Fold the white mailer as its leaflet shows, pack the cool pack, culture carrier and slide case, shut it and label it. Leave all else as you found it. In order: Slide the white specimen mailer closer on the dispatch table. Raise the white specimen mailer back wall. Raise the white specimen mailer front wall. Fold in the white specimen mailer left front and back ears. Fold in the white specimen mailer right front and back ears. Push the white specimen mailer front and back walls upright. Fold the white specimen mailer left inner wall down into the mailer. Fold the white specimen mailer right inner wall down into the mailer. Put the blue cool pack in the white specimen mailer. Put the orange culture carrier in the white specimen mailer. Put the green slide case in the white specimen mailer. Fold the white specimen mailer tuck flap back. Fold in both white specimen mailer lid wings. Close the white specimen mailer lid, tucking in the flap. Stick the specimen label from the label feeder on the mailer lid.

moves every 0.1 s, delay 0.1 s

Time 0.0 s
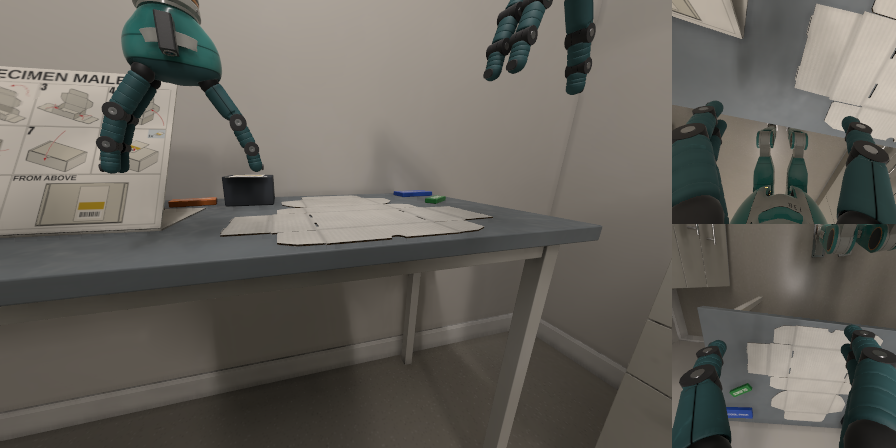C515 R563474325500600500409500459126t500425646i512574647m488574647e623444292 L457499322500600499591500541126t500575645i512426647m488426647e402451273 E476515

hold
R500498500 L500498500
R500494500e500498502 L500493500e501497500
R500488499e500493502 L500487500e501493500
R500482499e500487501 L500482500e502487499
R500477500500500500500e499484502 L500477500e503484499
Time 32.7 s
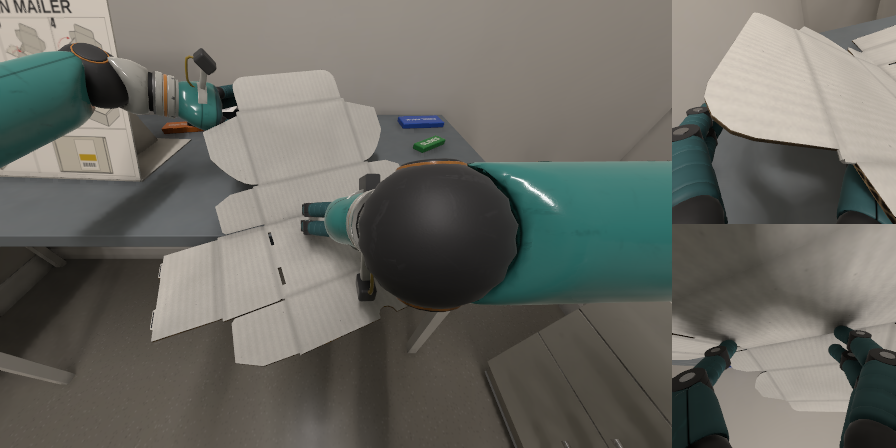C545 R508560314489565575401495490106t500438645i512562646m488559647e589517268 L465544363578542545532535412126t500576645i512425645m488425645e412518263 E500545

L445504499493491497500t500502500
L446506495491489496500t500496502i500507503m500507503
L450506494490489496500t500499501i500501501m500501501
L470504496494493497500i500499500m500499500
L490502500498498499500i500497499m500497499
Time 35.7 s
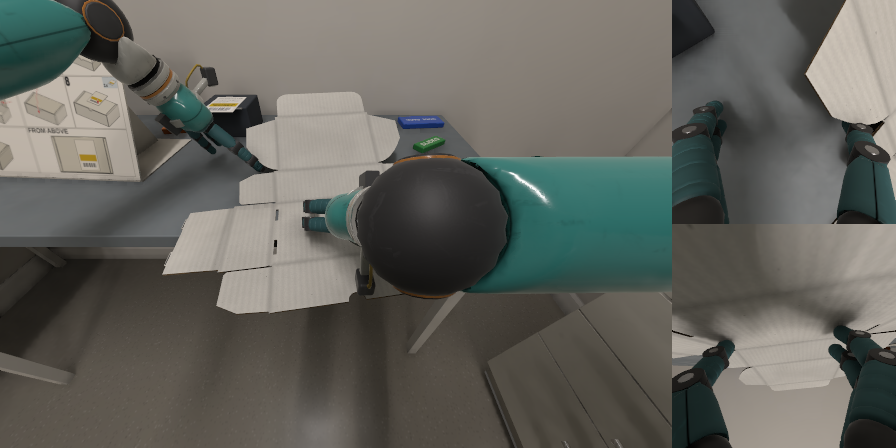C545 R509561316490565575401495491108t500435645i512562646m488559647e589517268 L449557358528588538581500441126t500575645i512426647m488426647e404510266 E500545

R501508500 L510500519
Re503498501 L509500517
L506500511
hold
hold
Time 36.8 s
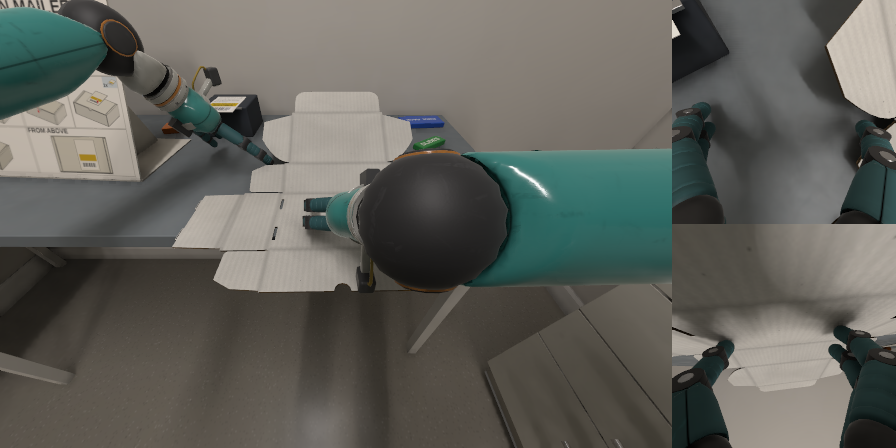C545 R509561316490566575401494491108t500435645i512561646m488559647e589516269 L449558364531581550584502445126t500591634i512412638m488412638e406512265 E500545

R499490499t500501500m500502499 L496505502519499491500e492518472
R495494498499502499500 L497505503520501491500i500498498m500498498e495514477
R493499497499503498500 L498505504516502493500
L499503503508501496500
hold
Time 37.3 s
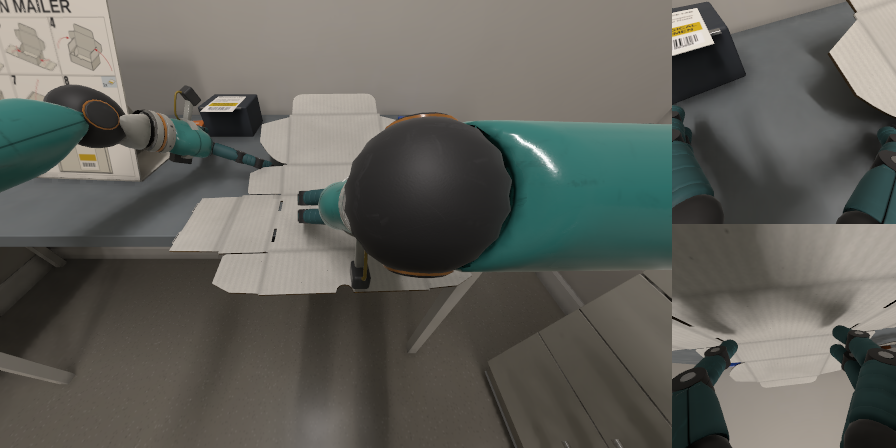C545 R507557315491567574400495493106t500438646i512561646m488561646e587515270 L447560366541553574585508447126t500602625i512398629m488398629e403521252 E500545

hold
R499501500 L500501500502500500500
R498501499500501499500 L499501501504501499500
R496501498500502498500 L500502502507502497500
R494501498500503497500 L500502504511502495500e504506496
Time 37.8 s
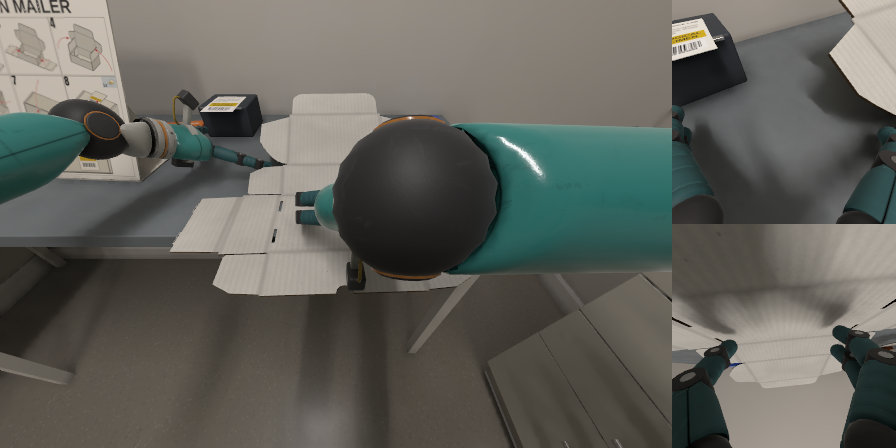C545 R506558315493567574400495494106t500438646i512561646m488561646e585516270 L447560367543549576584509447126t500602625i512398629m488398629e403522251 E500545

R493502497500503497500 L501503505512503495500e510509496
R495505498 L505503508508505497500e517507505
R498509499 L512502511503507499500e520502513
R501512500 L517501509501506500500
R501512500 L518501505500504500500
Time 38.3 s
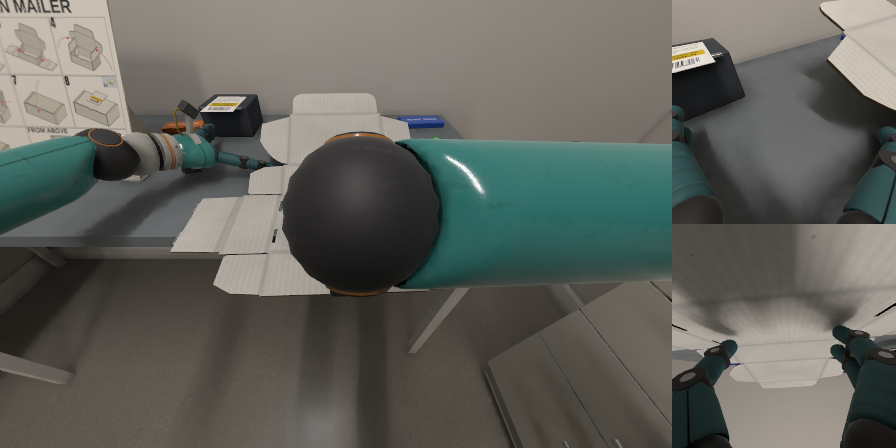C545 R504559314498567574400499498106t500438646i512561646m488561646e580518270 L450560371552534578581511442126t500602625i512398629m488398629e409524253 E500545

R501514499 L519501502500503500500
R501517499i500501501 L520502500500503500500
R501517499 L519502500499503500500
L517501501499503500500
L511500502500502500500
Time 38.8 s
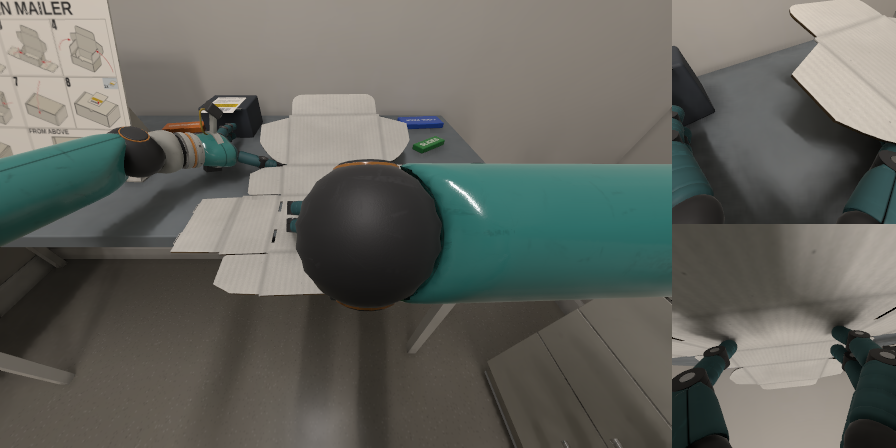C545 R503561315495565576400495497106t500438645i512559646m488561646e581519269 L460561372557534575577511437126t500602625i512398629m488398629e414525257 E500545

hold
Rt500501500i500503501
hold
Ri500504502
hold
Rt500501501i500505502
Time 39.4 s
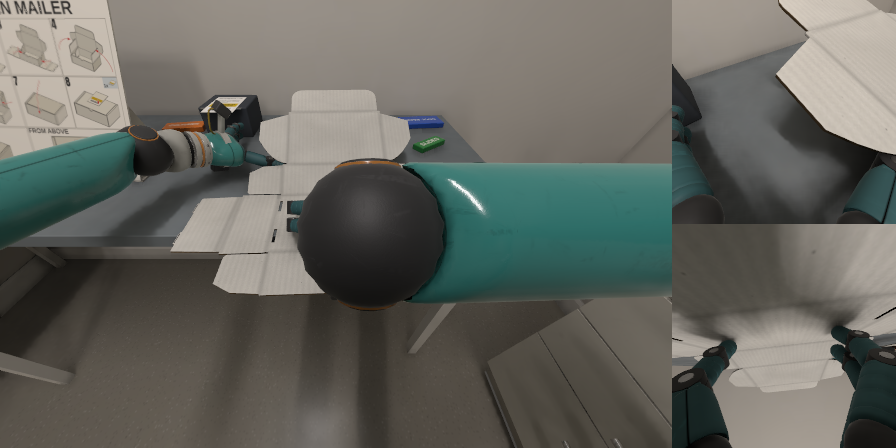C545 R503561315494565576400495497106t500437645i512559646m488561646e581519269 L463561372558534574575512435126t500602625i512398629m488398629e416525258 E500545

L498499503t500499500
Rt500501501
Ri500506500
hold
Rt500501500i500507499
R501516500 Lt500501499
R501515500497501497500
R500514500497501499500i500507499 Lt500502499
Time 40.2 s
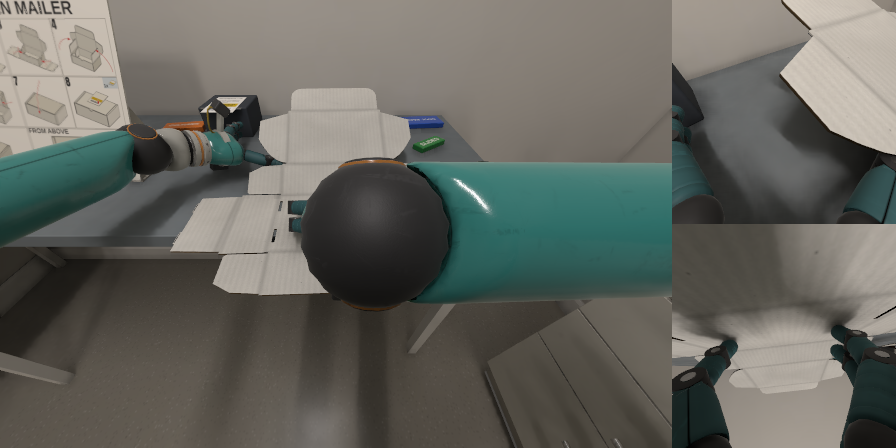C545 R504560314494565576400494497105t500439646i512560647m488561646e581519269 L463560372558534574575512435126t500601626i512398629m488398629e415524258 E500545

R500512500497501500500
hold
R501511499498500501500i500504499
Ri500503499
hold
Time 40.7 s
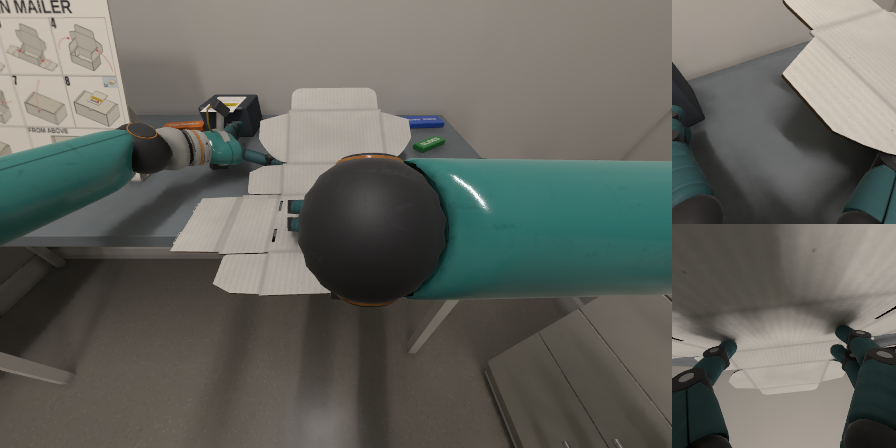C545 R504560314495566575400495497108t500438645i512564647m488561646e581519269 L463560372558534574575512435126t500602625i512398629m488398629e415524258 E500545

Ri500501499
R501511499498500501500t500502501i500500499
R501511499498500499500i500499499
R501512499498500497500i500498500
R501512499498500495500t500502501i500497501
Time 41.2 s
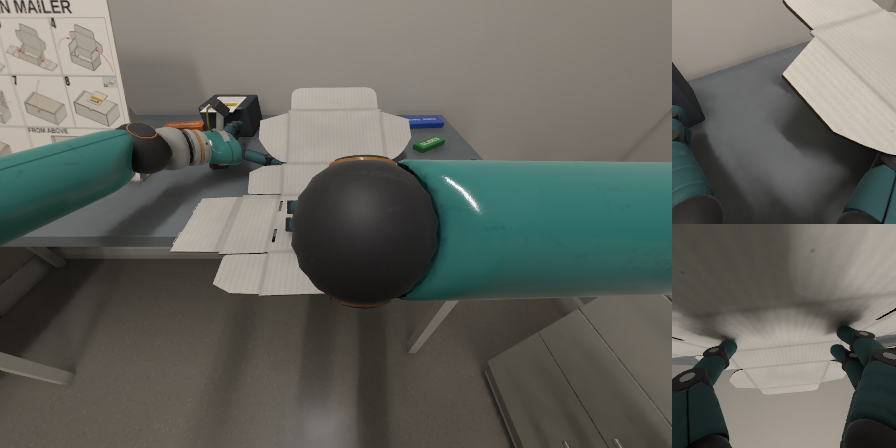C545 R504561315496566575400496498108t500438645i512565645m488561646e580519269 L463560372558534574575512435126t500602625i512398629m488398629e415524258 E500545

Ri500496502
R502512499498499495500 Lt500499500
Rt500499500i500495503
Ri500494503
Rt500499499
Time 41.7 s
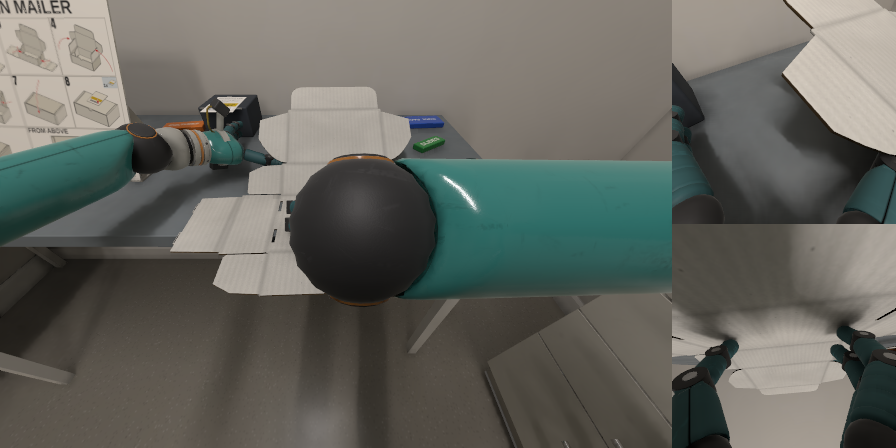C545 R503561315496566575400496498107t500439646i512564645m488561646e580519269 L463560372558534574575512435126t500601626i512398629m488398629e415524258 E500545

Rt500499499i500493503 L502497498497503502500t500501499
Rt500499499i500493503 L504490492493508505500t500502499
Ri500492503 L506485489494511506500
Ri500492503 L509483489498514506500
Ri500491503 L512483489503516505500
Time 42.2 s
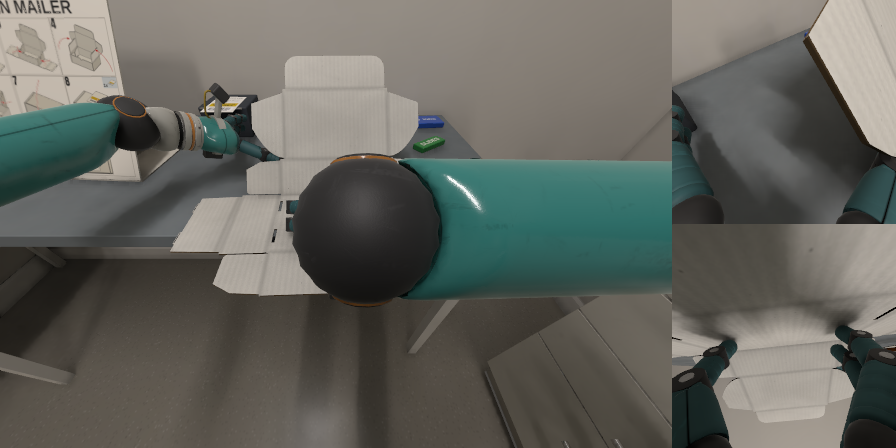C545 R503561315495566575400495497107t500438645i512563646m488561646e581519269 L465555368564543564566512426126t500601626i512398629m488398629e410520260 E500545

L512482490507516505500t500502498
L512483492508515505500
Ri500490502 L511485493509515505500t500503497
L512486493510515505500t500504496
L512487493510514506500
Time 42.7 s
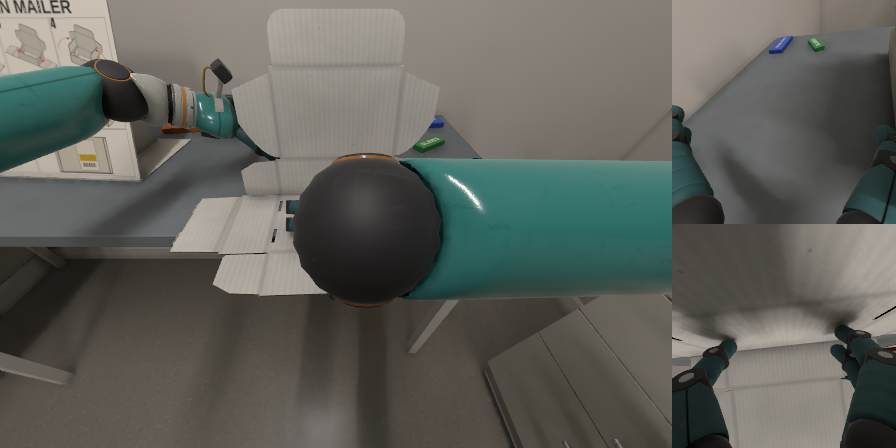C545 R503561314495566575400495497107t500438645i512563646m488561646e581519269 L473546363576542550540531414126t500600627i512398629m488398629e409517262 E500545

Ri500489502 L512488492510514506500t500505496
R503512499t500501501 L512489492510514505500t500505496
Ri500489503 L512490491510514505500t500505495
Ri500488503 L512491488509514505500
L512493485509514506500
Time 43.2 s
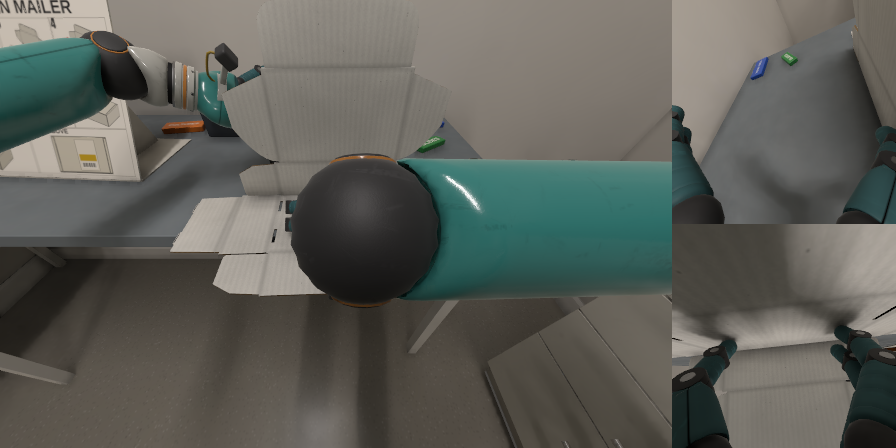C545 R503560314495566575400495498107t500438646i512563646m488561646e580519269 L480540359583541538513552416126t500601627i512398629m488398629e410515265 E500545

L513494484509514506500
L513496482509514506500t500507494e496496502
Ri500487502 L513498479509514506500t500507493e494496500
Rt500501500 L513502477509513507500e495498498
Ri500486503 L512506475509513509500t500508492e496500497
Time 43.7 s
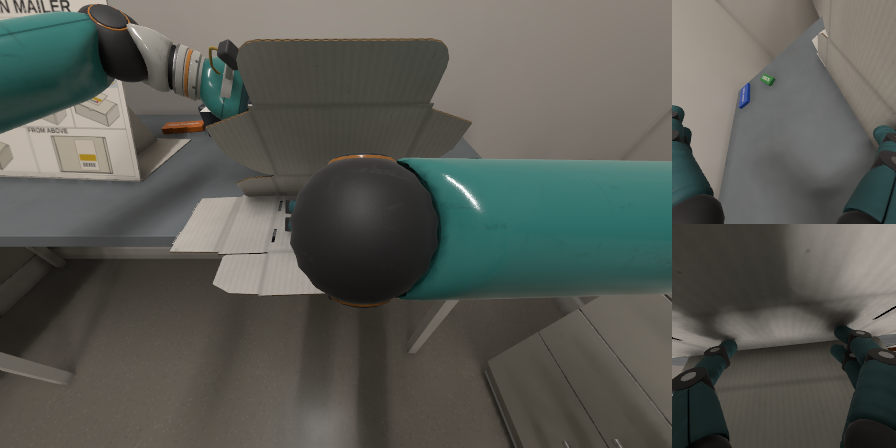C545 R503560314495566575400495497107t500438646i512562646m488561646e580519269 L487536348586545525486567428126t500599628i512398629m488398629e408513266 E500545

L510508479506510507500
L504507489t500509491
Ri500486503 L501504496499501501500t500510491
L500504498t500511490
hold
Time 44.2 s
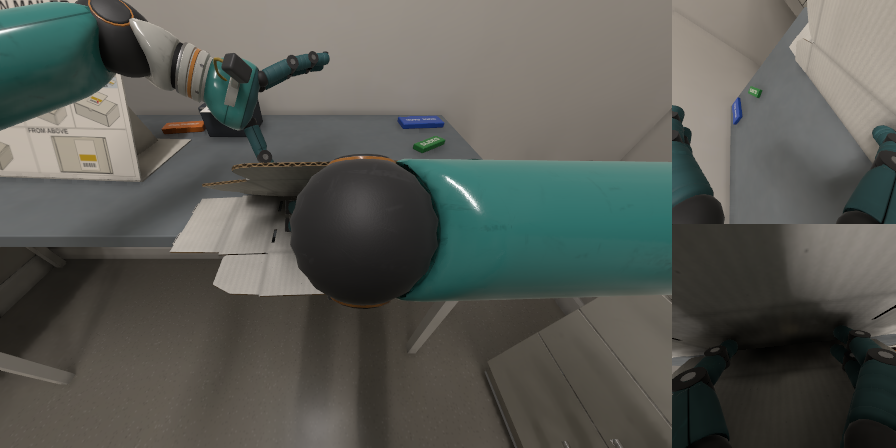C545 R503561314495566575400495497106t500438646i512562646m488561646e580519269 L491538342585550519472572436126t500599627i512398629m488398629e407513265 E500545

Ri500485502
L498504500498499499500t500504498i500504503m500504503
L492501512493493496500t500492508i500513508m500513508
L484499526488486491500t500490509i500513509m500513509
L481500532486482490500t500488510i500512508m500512508
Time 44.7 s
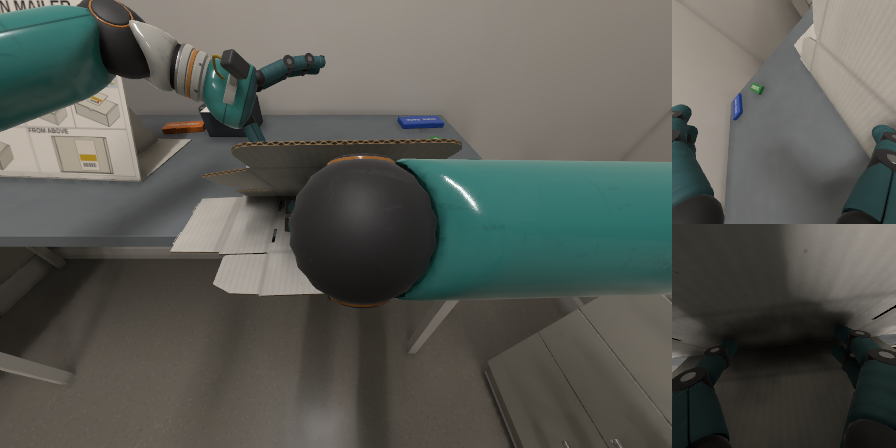C545 R503560314495566575400495497106t500438646i512562646m488561646e580519269 L489537345585548521479569430126t500597631i512405634m488405634e408513266 E500545

Rt500500499 L482505529485481491500t500486510i500510507m500510507
Ri500485502 L483509524485480492500t500486509i500514509m500514509
Ri500485503 L483513520486480492500t500495502i500505502m500505502
Ri500484503 L482515517486481492500t500486505i500512505m500512505
Rt500500501 L480515515486482493500t500474508i500521507m500521507
